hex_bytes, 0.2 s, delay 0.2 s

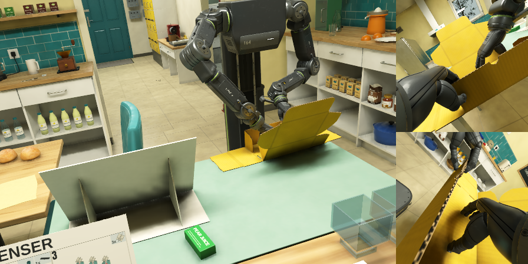R 239 621 1240, 4 99 -10, 99 -2 16, 69, tips 11 -2 104, 17 78 106, 4 81 106, -11 80 102, -23 79 90. L 324 585 1351, -11 90 -43, -33 37 87, 3, tips 9 -34 100, 17 -50 104, 4 -48 103, -10 -51 102, -23 -53 92. Base. Camera 636, -4 39 92, 99 11 0

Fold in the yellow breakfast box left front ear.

7FD8048028008008005988128078018008008008007FA7F38008008008008008007207E47D88097EF7E1D7180086481480279E7FE7FF7B28068007AD7FE8007B4800800800800
